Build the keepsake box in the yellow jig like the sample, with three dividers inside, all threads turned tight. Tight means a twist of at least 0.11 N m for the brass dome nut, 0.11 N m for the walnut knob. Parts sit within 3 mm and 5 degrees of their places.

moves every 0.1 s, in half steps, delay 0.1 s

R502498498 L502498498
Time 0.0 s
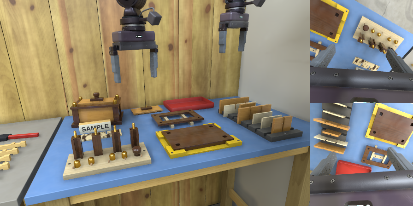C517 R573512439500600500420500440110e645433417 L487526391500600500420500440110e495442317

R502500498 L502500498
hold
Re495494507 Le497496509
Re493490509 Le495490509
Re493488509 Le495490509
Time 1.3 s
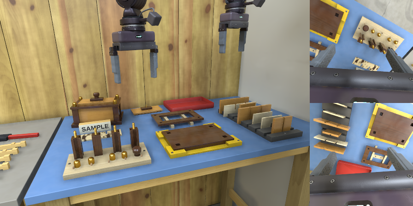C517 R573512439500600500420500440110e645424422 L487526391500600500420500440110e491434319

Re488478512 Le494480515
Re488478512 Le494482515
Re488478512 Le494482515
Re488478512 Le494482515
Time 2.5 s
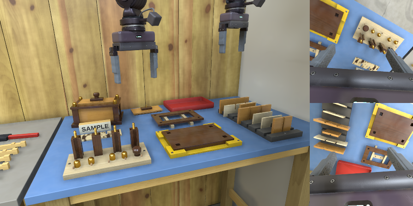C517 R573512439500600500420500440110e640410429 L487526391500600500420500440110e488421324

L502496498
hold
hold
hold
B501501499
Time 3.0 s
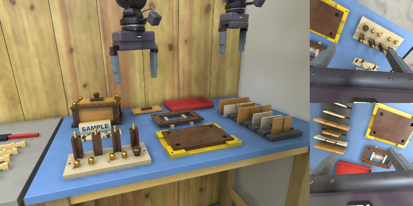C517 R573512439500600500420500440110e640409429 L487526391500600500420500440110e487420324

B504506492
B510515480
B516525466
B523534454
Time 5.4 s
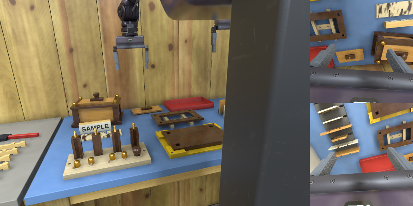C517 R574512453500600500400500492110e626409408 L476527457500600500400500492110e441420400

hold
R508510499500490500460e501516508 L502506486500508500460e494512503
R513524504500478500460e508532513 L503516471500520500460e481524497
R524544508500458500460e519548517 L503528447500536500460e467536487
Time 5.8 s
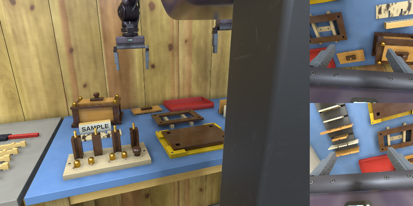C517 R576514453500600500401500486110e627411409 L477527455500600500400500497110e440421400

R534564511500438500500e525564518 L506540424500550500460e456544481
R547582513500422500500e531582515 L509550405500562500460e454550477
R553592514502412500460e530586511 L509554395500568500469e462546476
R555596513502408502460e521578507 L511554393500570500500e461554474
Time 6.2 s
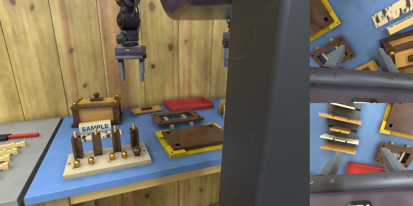C517 R584530456500600499420500440077e633424412 L478537438500600500407500537063e431430395

R555596515502406502460e511568506 L509554395500570500500e465560473
R556598517502406500460e503562508 L507556395500570500500e474552476
R554596517502408500500e499562506 L507556395500570500500e478548479
R547586515502416500500e497560507 L508554403500564500500e485542484
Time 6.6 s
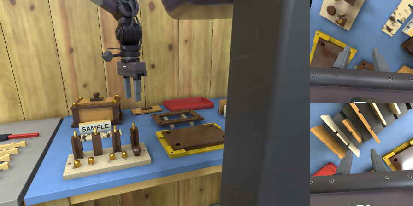C517 R596552460500600500479500402031e637440412 L480550415500600500440499580046e423442389

R538572510502430500500e491548506 L507548418500554500500e487544484
R525552506502454500500e487532508 L505536444500538500500e492538487
R512534502502476500500 L501526469500520500500e499522496
R504514501502490500500 L500512488500508500500
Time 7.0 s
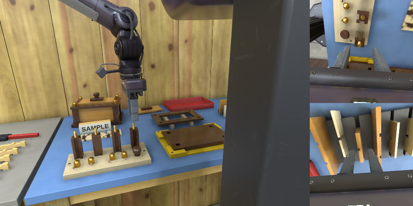C517 R604567462500600500523500403027e636450413 L482560399500600501472499596046e420451385

L499504494
R500498498500500500500 L500500498
hold
hold
L500498498
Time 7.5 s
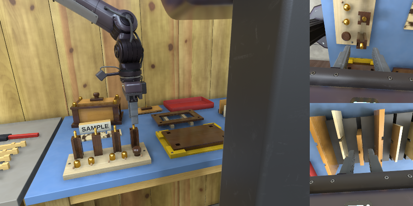C517 R604568462500600500526500403027e636451413 L482561399500600500474500596046e420452385

R499496496
L499496496
hold
R499498496
L500500498
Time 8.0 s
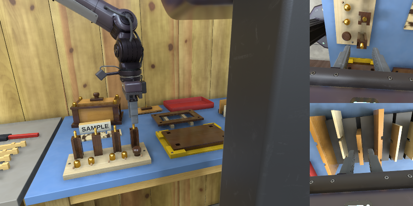C517 R604568462500600500526500403027e636451413 L481560398500600500474500596046e420452385

hold
R498510500 L500510498
R496530501 L498526498e500522498
R496546501500498500500 L498546498500500498500e503536495
R498550500 L500562500
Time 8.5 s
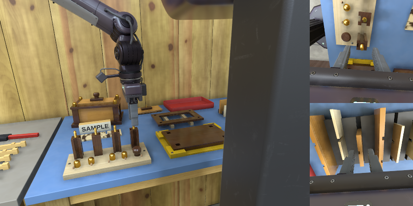C517 R604571462500600500526500403027e635453414 L481563398499600500474500596046e420454385

R500536498 L500562500
R500516498 L500552498
R500502498500500500472 L499532496500500500460
L499512496500500500460
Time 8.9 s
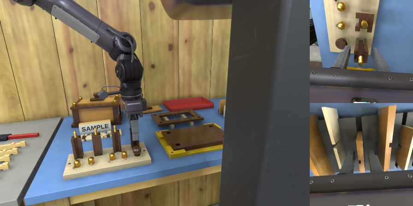C517 R603579463500600500527500404027e631458415 L481576399500600500474500596046e422462386

L502502498500500500460
hold
L500498498500500500460
L500498498500500500471
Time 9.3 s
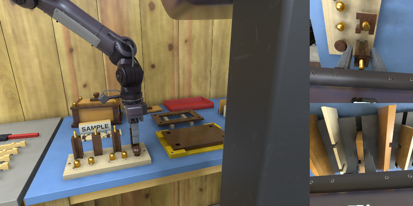C517 R603579463500600500527500404009e631458415 L481578399500600500474500596029e423463386

L500498498
hold
L500492498
L500482498
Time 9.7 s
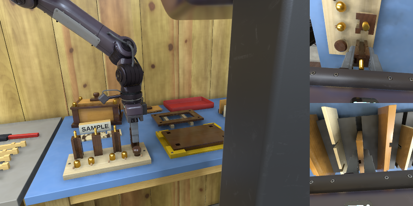C517 R603579463500600500527500404009e631458415 L481578399500600499474501596025e423463386

L500470498
L502458500
L522450509
L555452523e534488549
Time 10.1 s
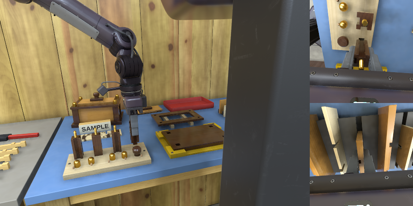C517 R603579463500600500527500404009e631458415 L482571399500600500474500596025e421460385

R502498498 L583462539e565496576
L603478548e587506585
L614490550
L613496548
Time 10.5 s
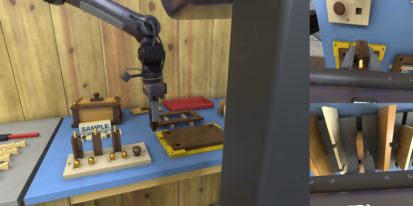C517 R603579463500600500527500404009e631458415 L501564408500600499474501597025e434459399

L611496548
L611494548
L611494548e611506536
L609496549e612504526
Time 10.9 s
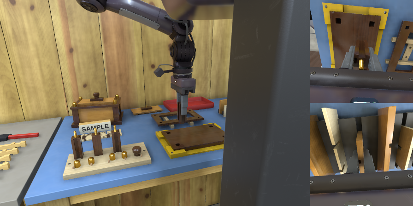C517 R604579463500600500527500404009e631458415 L527563420500600499474501596025e457463411

L607498549502502500500e608506515
L603500546e610504506
L581504537
L550510522
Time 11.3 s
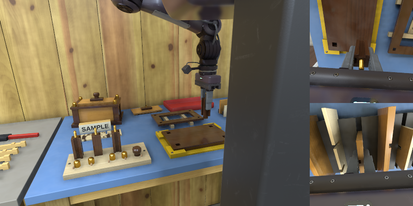C517 R604579463500600500527500404009e631458415 L550563431500600499475501597025e482464415

L522512511502500498500
hold
hold
hold
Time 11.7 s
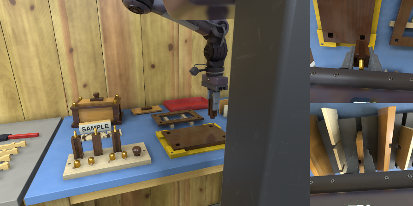C517 R604579463500600500527500404009e631458415 L555565433500600500475500597025e490466414

hold
L496518499500498500500
L492534499
L492534499
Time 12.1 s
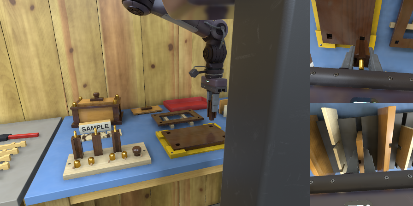C517 R604579463500600500527500404009e631458415 L555568434500600500474501596025e491466414

L494528499
L498520498
L500516498
L499516496
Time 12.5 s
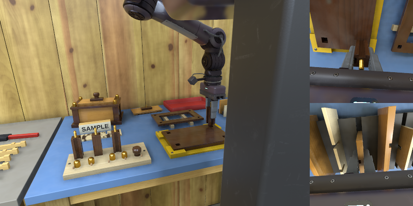C517 R604579463500600500527500404009e631458415 L554574434500600500474500596025e492470413

L495516497
hold
hold
L497500496500500502521
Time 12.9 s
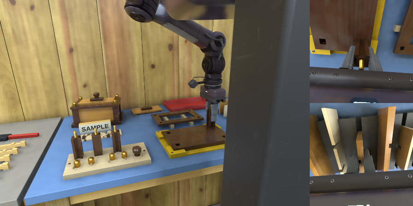C517 R604579463500600500527500404009e631458415 L554577434501600500474500596025e492472412

hold
hold
hold
L498500498
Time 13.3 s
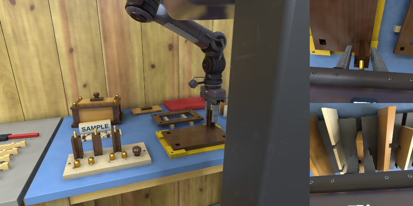C517 R604579463500600500527500404009e631458415 L554577434500600500474500596046e493472412

L498498498
L498494498
L498480498
L497460496
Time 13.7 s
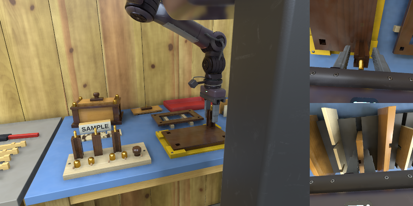C517 R604579463500600500527500404009e631458415 L554576434500600500474500596046e493472412

L493436495500496500500
L482422491500490500500e462460514
L447438476500476500500e435470513
L415462461500458500500e403484504
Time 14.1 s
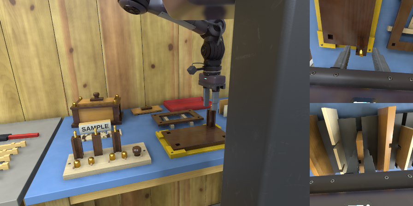C517 R604579463500600500527500404009e631458415 L551562433500600500468500595046e487466415

L395482453500448500500e394486495
L388494448500444500500e392488485
L388498446498442500500e388498472
L388498448498442500500e390504459
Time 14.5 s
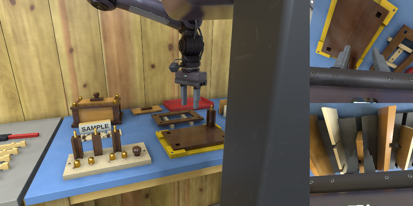C517 R604579463500600500527500404009e631458415 L528559422500600501433500574046e464462414

L388500448500444500500e392502449
L388500448500444500500e395498438
L388500448498442500500e399494428
L388500448498442500500e403490415
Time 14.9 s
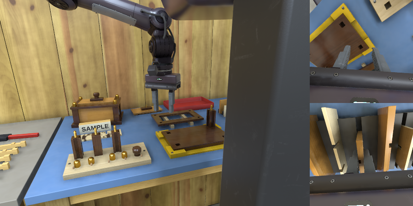C517 R604579463500600500527500404009e631458415 L503559411500600500408500538046e439462402

L388500448500442500500e406490398
L388500450500444500500e416488386
L397500452500448500500
L410502458500454502500
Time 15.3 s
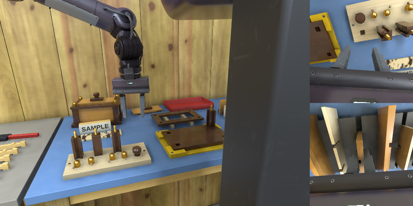C517 R603579463500600500527500404009e631458415 L479559400501600500400501495046e417460379

L436508470500468502500
L465512484500482500500
L487508494
hold
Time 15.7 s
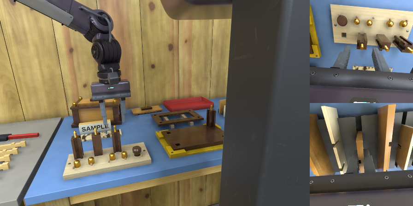C517 R603579463500600500527500404009e631458415 L467561395500600500403500474046e410456362

hold
hold
hold
hold
L500516498
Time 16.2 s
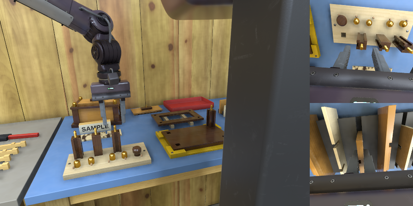C517 R603579463500600500527500404009e631458415 L467561395500600500403500474046e409456361

L500536498498498500500
L499554496
L500562498
L500556498
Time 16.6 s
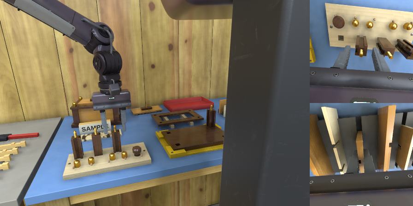C517 R603579463500600500527500404009e631458415 L467570395500600499404500473046e411459364

L500542498502500500460e514516522
L500522498502500500460e506506513
L502504498502500500460
hold
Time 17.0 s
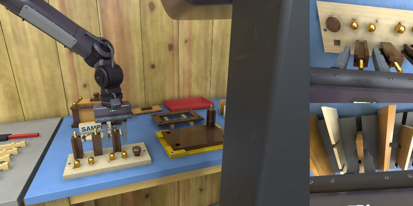C517 R603579463500600500527500404009e631458415 L466578395500600500404500473046e413463367

hold
L500498500500500500461
hold
hold
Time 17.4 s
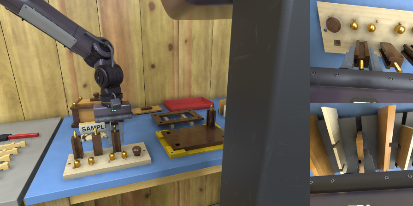C517 R603579463500600500527500404009e631458415 L466578395500600500404500473025e412463367

L500496498
L500488498
L500476498
L500462498
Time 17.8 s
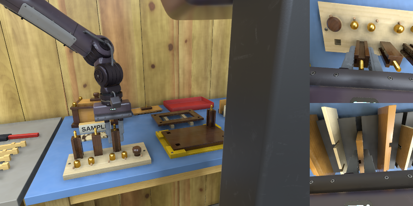C517 R603579463500600500527500404009e631458415 L466576395500600500404500473025e412462367

L504450497500504502500
L518444501500518500500
L539442506500536500500
L567460511500562500500
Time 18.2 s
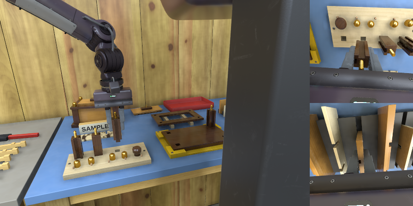C517 R603579463500600500527500404009e631458415 L469565395500600500401500483025e411459365

L589484514498584500500e549516601
L600496516498594500500e567520613
L602500516500596500500e580520606
L604500513502596500500e589518597
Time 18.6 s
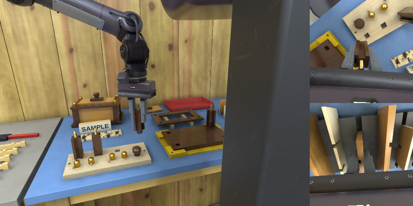C517 R603579463500600500527500404009e631458415 L489562399500600499411500546025e420462383

L602500514502596500500e593514586
L602500514500596498500e598508575
L600500514500596498500e602504564
L600500516500598500500e603500556
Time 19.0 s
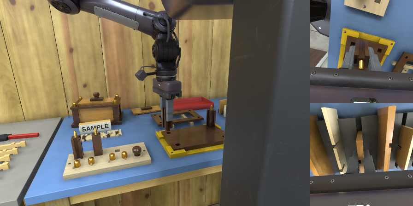C517 R604579463500600500527500404009e631458415 L511562402500600499466500594025e441465403

L600500516500598500500e607494547
L600500514500596498500e606486537
L600500514502596498500
L598500514502596498500
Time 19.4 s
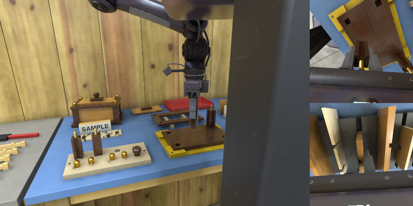C517 R604579463500600500527500404009e631458415 L534562407499600499540501592025e465463413

L596500515500596498500
L587502514500588500500
L575506510502576500500
L550512506502550498500
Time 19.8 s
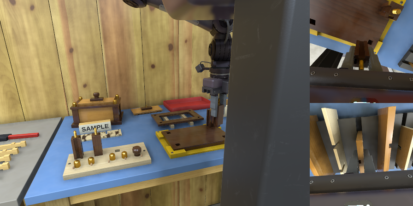C517 R604579463500600500527500404009e631458415 L555563410499600500589501545025e488461416

L525514504500526498500
L508508501500512498500
hold
hold
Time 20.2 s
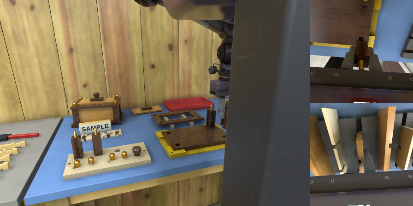C517 R604579463500600500527500404009e631458415 L561566411500600500596500527025e496461414

hold
hold
hold
L497500496
L495500497
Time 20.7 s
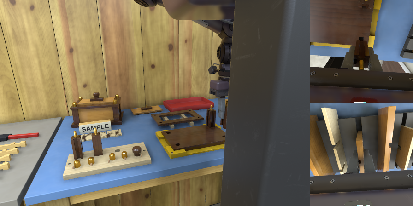C517 R604579463500600500527500404009e631458415 L561566411500600500596500527025e496461414

L495500497
hold
hold
L500522498
L500544498500502500500e508540488
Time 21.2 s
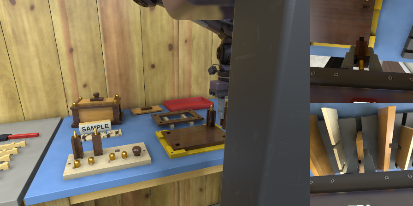C517 R604579463500600500527500404009e631458415 L560566411500600500596500527025e496461414

L500540498e502546488
L498528498e498536490
L498520498e501526492
L497516496e501520494
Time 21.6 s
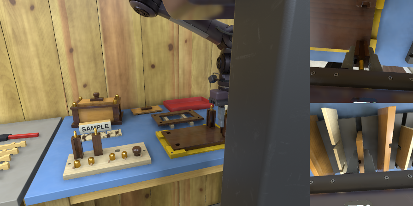C517 R604579463500600500527500404009e631458415 L561575411500600500597500526025e496469412

L497508496e501512496
L498502498
hold
hold
